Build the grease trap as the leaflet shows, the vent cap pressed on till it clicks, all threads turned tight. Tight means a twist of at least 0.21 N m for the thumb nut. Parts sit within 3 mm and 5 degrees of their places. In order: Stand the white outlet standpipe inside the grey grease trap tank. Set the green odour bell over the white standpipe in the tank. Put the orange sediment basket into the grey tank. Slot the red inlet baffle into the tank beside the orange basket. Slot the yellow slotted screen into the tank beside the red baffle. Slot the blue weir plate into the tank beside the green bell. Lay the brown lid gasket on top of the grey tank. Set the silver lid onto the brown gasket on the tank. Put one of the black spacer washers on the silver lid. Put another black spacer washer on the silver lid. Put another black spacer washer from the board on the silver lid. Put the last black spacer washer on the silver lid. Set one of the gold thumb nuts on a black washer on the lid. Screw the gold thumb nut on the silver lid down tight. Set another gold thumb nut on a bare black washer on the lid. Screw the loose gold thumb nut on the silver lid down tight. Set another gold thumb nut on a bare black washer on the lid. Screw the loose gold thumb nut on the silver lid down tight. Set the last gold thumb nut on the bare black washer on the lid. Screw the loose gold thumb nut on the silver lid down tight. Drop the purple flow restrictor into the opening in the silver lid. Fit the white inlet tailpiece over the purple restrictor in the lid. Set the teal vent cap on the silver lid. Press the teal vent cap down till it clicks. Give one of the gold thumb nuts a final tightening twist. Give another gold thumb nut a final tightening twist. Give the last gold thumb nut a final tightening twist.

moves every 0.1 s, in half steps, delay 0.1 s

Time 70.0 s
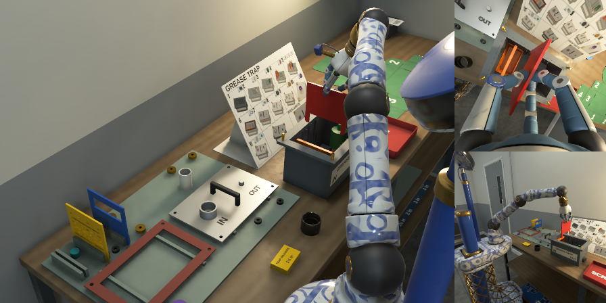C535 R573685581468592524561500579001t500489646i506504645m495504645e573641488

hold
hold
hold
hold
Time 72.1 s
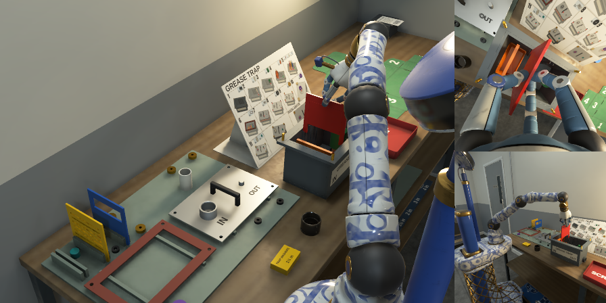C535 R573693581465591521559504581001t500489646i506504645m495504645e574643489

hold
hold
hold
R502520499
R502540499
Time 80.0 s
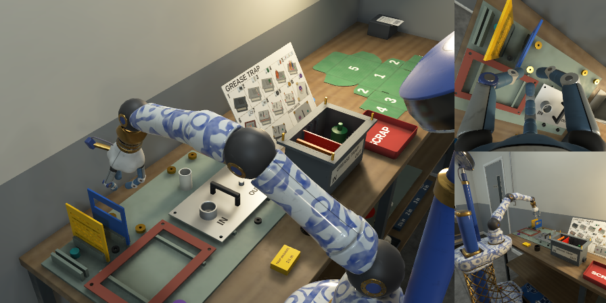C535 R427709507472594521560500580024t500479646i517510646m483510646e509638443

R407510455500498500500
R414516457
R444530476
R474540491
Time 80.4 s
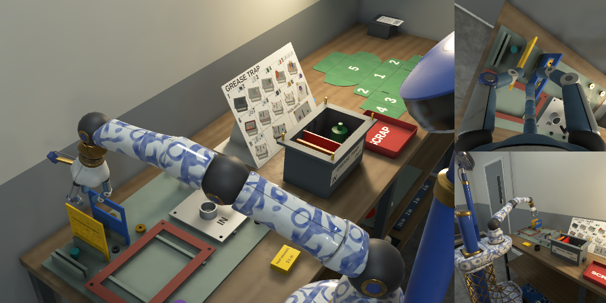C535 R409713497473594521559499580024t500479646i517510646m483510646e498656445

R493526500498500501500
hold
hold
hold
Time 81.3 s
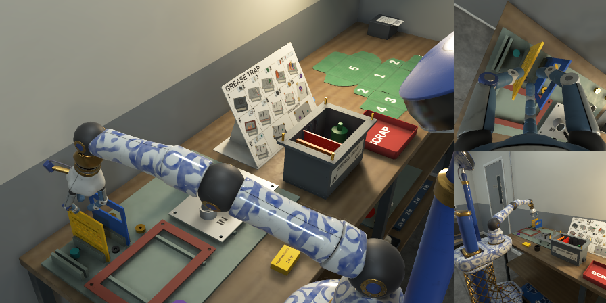C535 R407718497473594520560500580024t500479646i517510646m483510646e496662446

R500534503
R500530500
R500524497
R502516499
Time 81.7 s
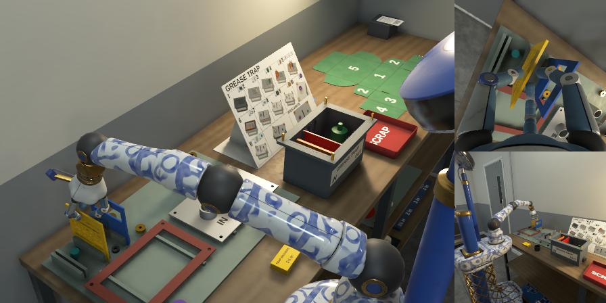C535 R407725498472594521559500580024t500479646i517510646m483510646e495662445

hold
R500502500
hold
hold
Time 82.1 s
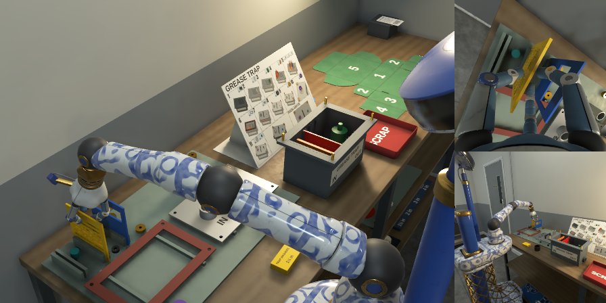C535 R407727497472594521559500580024t500479646i517510646m483510646e495662444

Rt500504500i497498500m504498500
hold
Rt500504500m504498500
Rt500504500i497498500m504498500
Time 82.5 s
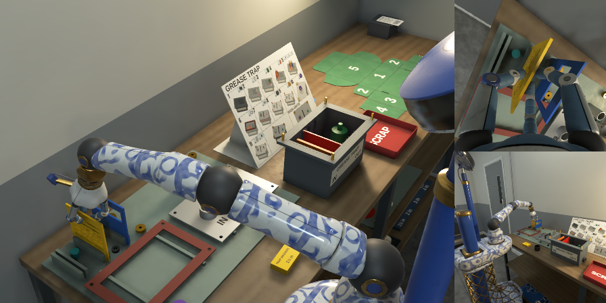C535 R407727497472594521559500580018t500483646i515509646m486508646e495662444

Rt500504500i497498500m504498500
Rt500504500i497498500m504497500
Rt500504500i496498500m504497500
Rt500500501m502498500
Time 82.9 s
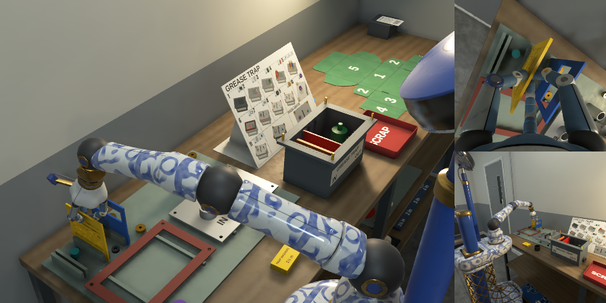C535 R407727497472594521559500580010t500487646i512507646m490506647e495662444

Rt500499500i496498500m500500499
Ri496497500m499500499
Ri496497500
Ri495497500
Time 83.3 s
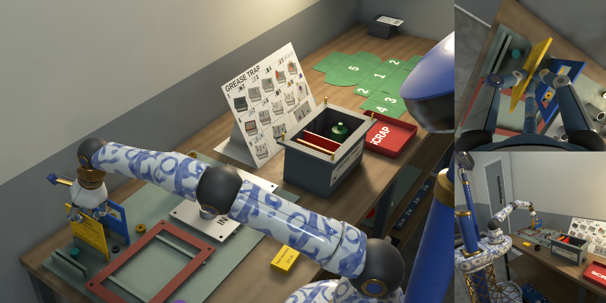C535 R407727497472594521559500580008t500486647i509505647m490506646e495662444

Rt500507497i494496496m507496497
Rt500513493i487492490m514492491
Rt500517490i483489485m519489487
Rt500516492i484489487m516490489
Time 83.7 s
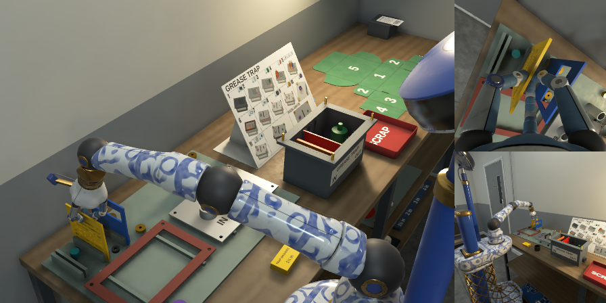C535 R407727497472594521559500580001t500489645i505504645m494504644e495662444

Rm516490489
hold
Ri485488488
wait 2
R501480502
R501460502
R504444499
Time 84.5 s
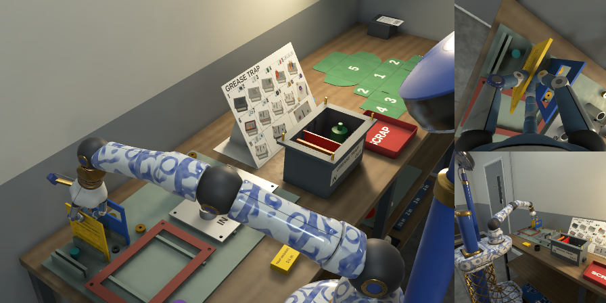C535 R407726497472594521559500580001t500489646i505504645m494505644e495662444

R509434496
R519416492
R528402488
R533396484
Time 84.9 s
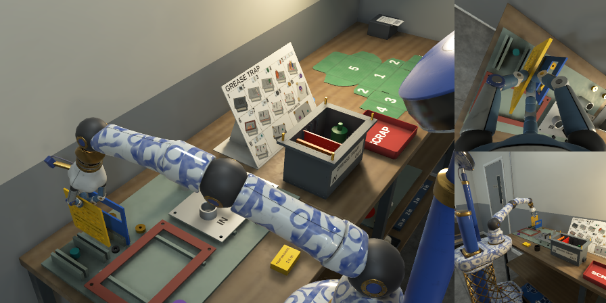C535 R409711497472594521560500580001t500489646i505504645m494504644e498656444

R534392486
R535394490
R543398495
R560420512t500515491i486487488
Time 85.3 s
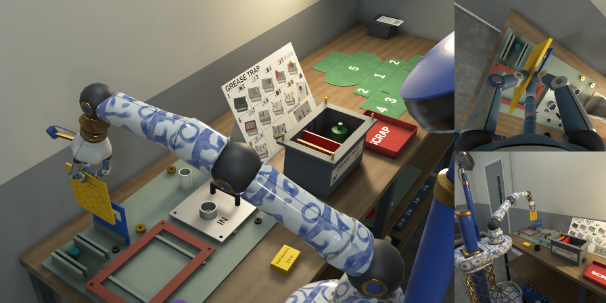C535 R416688494472594521559500580001t500489646i505504645m494504644e503645442

R576442532
R588466549e552442491
R593488557
R593498560
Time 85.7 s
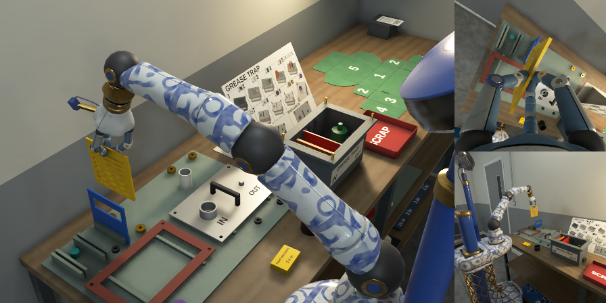C535 R431675500472594521559500580001t500489646i505504645m494504644e514633440

R592498562
R592500562
R592500562
R592498562
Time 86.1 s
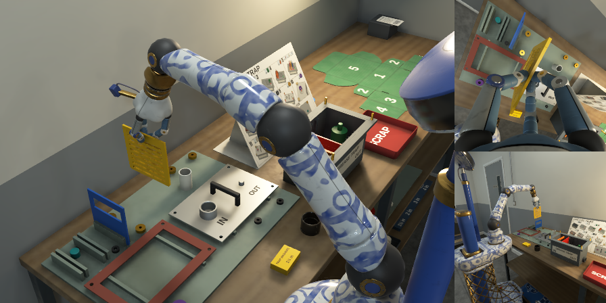C535 R451675513472594521559500580001t500489646i505504645m494504644e525624441

R592498562
R594500561499502498500
R591500561
R586500557
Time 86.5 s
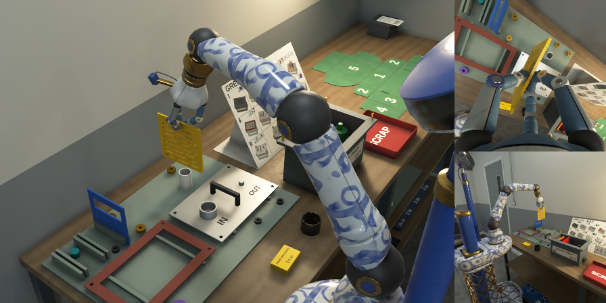C535 R472675527472594520560501580001t500489646i505504645m494504644e534620445

R573498549
R554498535
R533498523
R515500511t499515492i487487489
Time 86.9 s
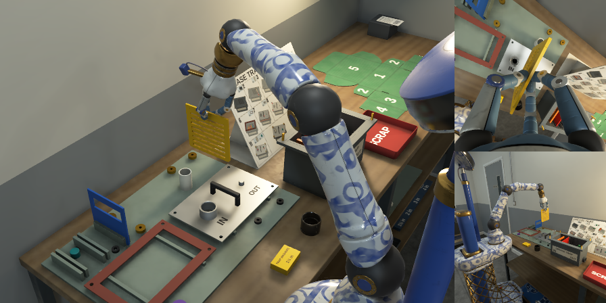C535 R488675537472594520560501580001t500489646i505504645m494504644e538620450

R504500502
hold
hold
B500499500
